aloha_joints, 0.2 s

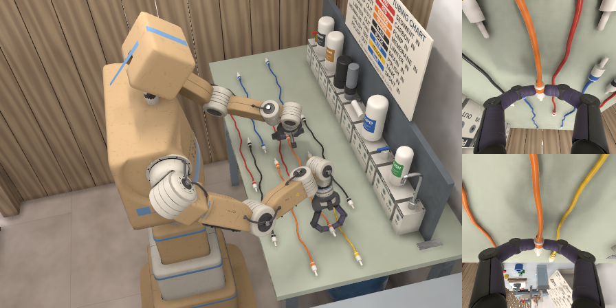R joints 42 -1 -38 59 4 -101 20, 495 -222 28, 9 -39 -92, 99 9 6, 8, tips 0 -13 129, 0 12 130. L joints 40 1 -40 65 6 -105 23, 477 218 31, 8 40 -91, -100 5 -6, 8, tips 0 14 129, 0 -11 130. Torso joints 600. Base. Camera 77 -1056 1428, 9 66 -74, 98 -21 -7
[0.693, 0.009, -0.695, 1.132, 0.106, -1.838, 0.399, 0.07, 0.000, 0.014, 0.129, 0.000, -0.011, 0.130, 0.731, -0.009, -0.662, 1.036, 0.077, -1.766, 0.356, 0.07, 0.000, -0.013, 0.129, 0.000, 0.012, 0.130, 0.600, 0.000, 0.000, 0.000]

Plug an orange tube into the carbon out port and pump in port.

[0.650, 0.072, -0.712, 1.344, 0.070, -1.880, 0.346, 0.00, 0.000, 0.002, 0.123, 0.000, 0.008, 0.118, 0.678, 0.054, -0.671, 1.263, 0.039, -1.816, 0.298, 0.00, 0.000, -0.002, 0.122, 0.000, -0.007, 0.117, 0.600, 0.000, 0.000, 0.000]
